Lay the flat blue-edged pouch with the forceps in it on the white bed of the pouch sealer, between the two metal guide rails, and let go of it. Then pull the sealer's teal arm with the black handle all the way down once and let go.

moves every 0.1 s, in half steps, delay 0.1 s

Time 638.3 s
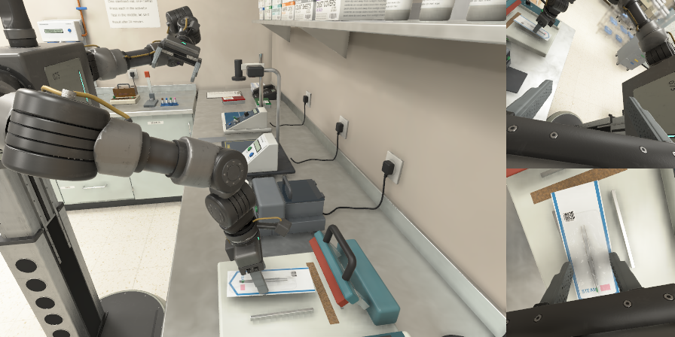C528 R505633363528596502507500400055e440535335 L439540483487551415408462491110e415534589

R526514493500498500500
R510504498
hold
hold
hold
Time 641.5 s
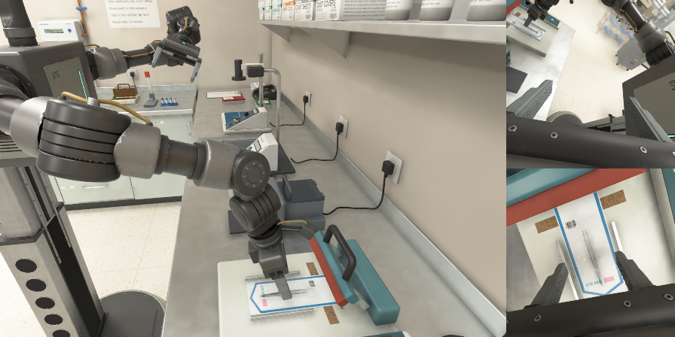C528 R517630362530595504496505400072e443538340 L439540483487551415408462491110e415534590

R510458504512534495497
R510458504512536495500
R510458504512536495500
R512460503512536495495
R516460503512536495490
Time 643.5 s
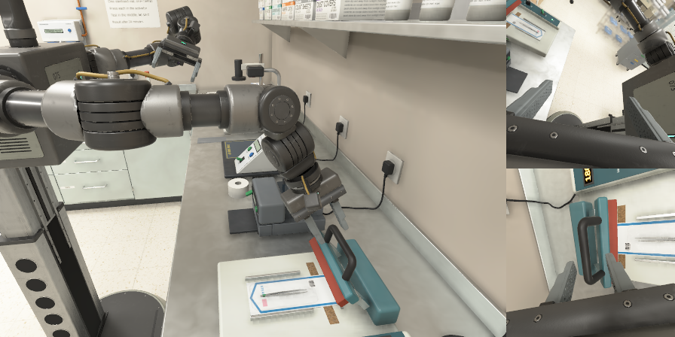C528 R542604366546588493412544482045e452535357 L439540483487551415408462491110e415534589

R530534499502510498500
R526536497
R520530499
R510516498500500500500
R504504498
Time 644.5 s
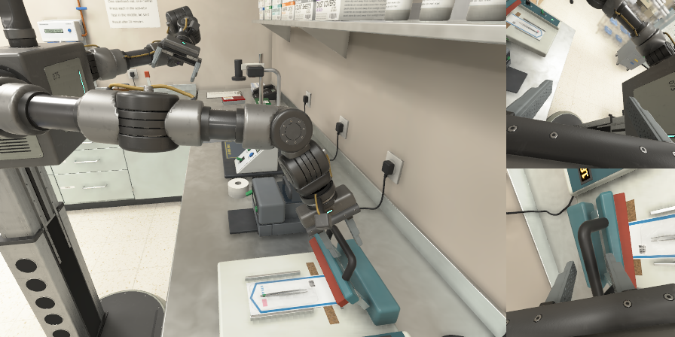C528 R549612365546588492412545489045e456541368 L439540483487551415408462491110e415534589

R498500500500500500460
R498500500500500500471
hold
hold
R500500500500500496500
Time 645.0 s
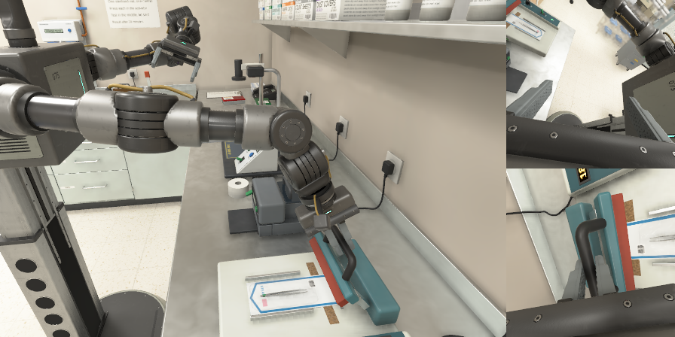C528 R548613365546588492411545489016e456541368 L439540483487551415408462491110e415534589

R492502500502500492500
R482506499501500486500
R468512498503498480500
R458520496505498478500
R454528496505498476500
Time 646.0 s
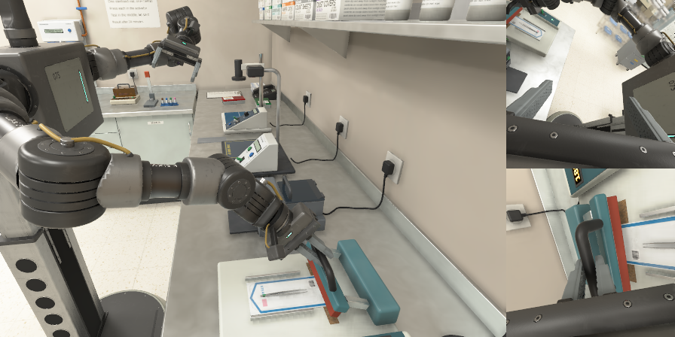C528 R538619364575566495434574492016e437551332 L439540483487551415408462492110e415534589

R476548499501500486500
R480546499500500490500
R486542499500498494500
R488540499500498498500
R490536498500498500500
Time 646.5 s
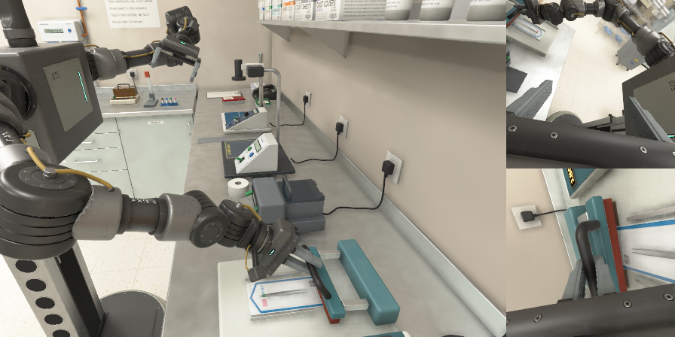C528 R533624363585552496448585494016e431559327 L439540484487551415408462492110e415534590

R492532498e500506502
Re504500504
hold
R494530500
hold
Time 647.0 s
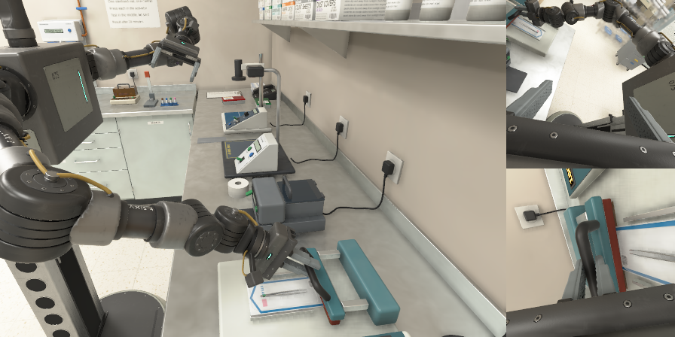C528 R533625363587550496450586494016e431559327 L439539484487551415408462491110e415534590

hold
hold
hold
hold
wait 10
R498520500499498514500
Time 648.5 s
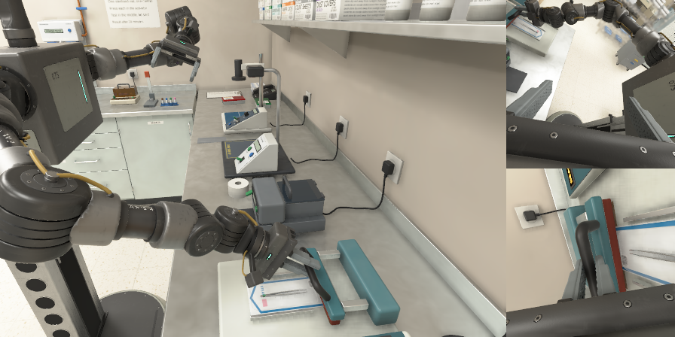C528 R533625363587550496450586494016e431559327 L439539484487551415408462491110e415534590

R502510502497498520500
R508496502495498526500
R514488503495498530510
R522482505496498534508
R524480505494498534522
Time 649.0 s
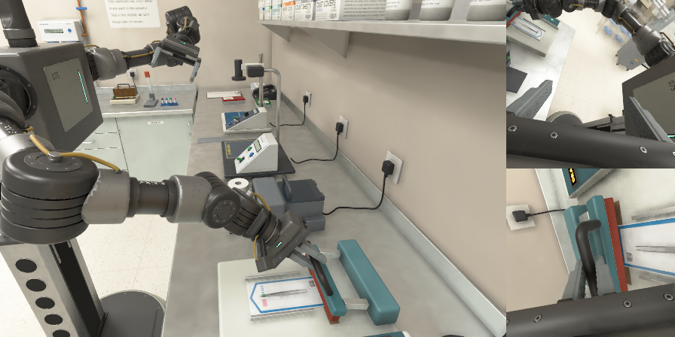C528 R537619364575566495434575492028e437551332 L439540483487551415408462491110e415534590

R526480505494500534500
R526480505496500534518
R520476505495500530500
R510468504497500524500
R490458504497500514500
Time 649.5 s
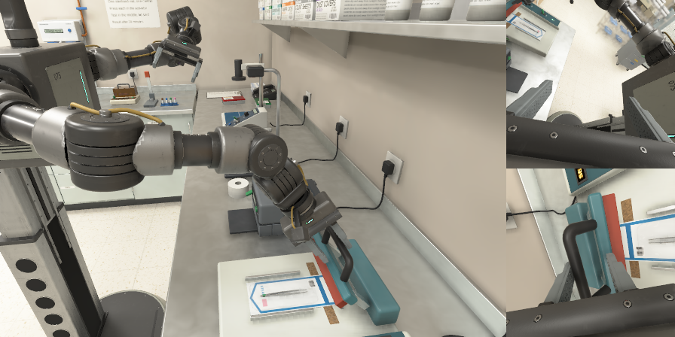C528 R544614365557582493418557490048e447544346 L440540483487551415408462491110e415534590

R470446503498498506508
R454434502
R442430505500500500512
R436432509e472458455
R434442511e470462459
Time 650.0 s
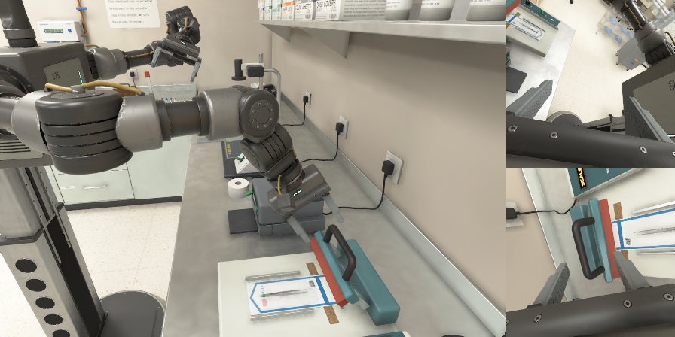C528 R534598366554584492416554489068e445536342 L439539483487551415408462492110e415534589

R438456511500500502503
R450470506
R472484503
hold
hold
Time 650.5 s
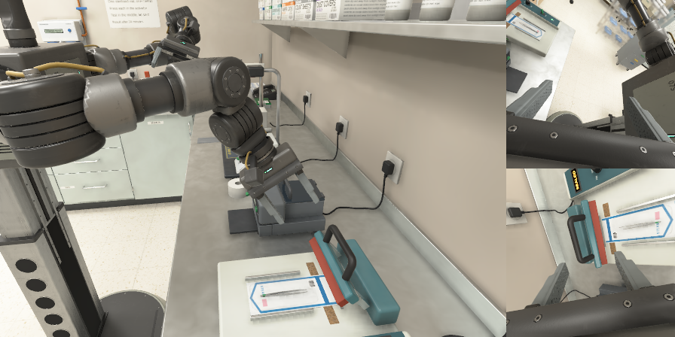C528 R522589368554584492416553489071e439529335 L439539483487551415408462491110e415534590

hold
hold
hold
hold
hold
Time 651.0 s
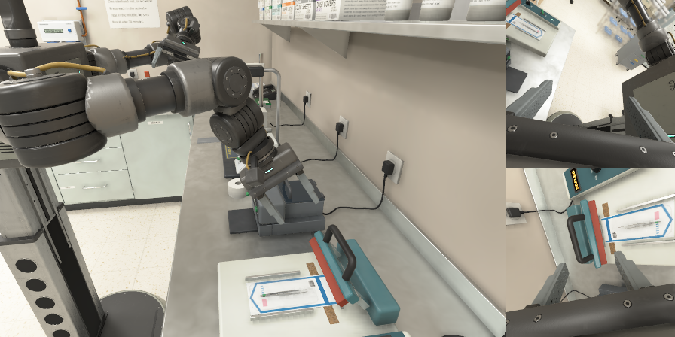C528 R523590368554584492416553489071e439529335 L439540483487551415408462491110e415534590

hold
hold
hold
hold
hold
hold
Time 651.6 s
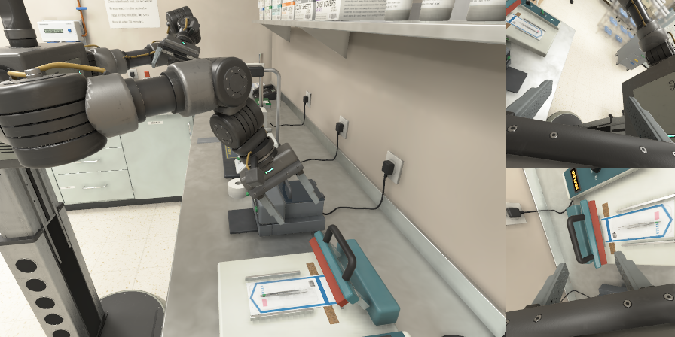C528 R523590368554584492416553489071e439529335 L439540483487551415408462491110e415534590

hold
hold
hold
hold
hold
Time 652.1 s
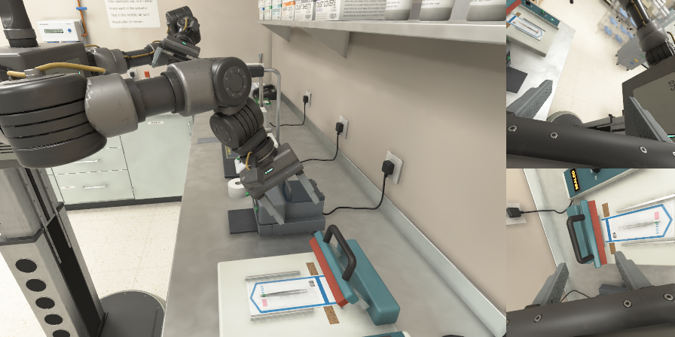C528 R523590368554584492416553489071e439529335 L439540483487551415408462491110e415534590

done
